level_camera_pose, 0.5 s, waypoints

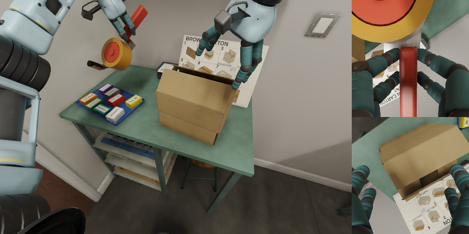R 109 154 326, -17 94 29, -63 -33 70, 104, tips 18 -61 132, 19 59 133, -19 59 132, -19 -59 133. L -183 162 600, 13 87 47, -58 -31 75, 15, tips 18 13 130, 19 -18 131, -19 -17 131, -19 14 131. Base. Head 18 46. Camera 513, 0 72 70, 100 0 0
R527538332483594529437467570104t500500500i500500500m500500500r500500500 L454541400513587547442469575015t500500500i500500500m500500500r500500500 B500500500 E500500

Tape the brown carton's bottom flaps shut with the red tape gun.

R518536350470580552507447585109t500498500i500503499m500504499r500497499 L464520399534570563419487558000t500470482i500546464m500546465r500458467
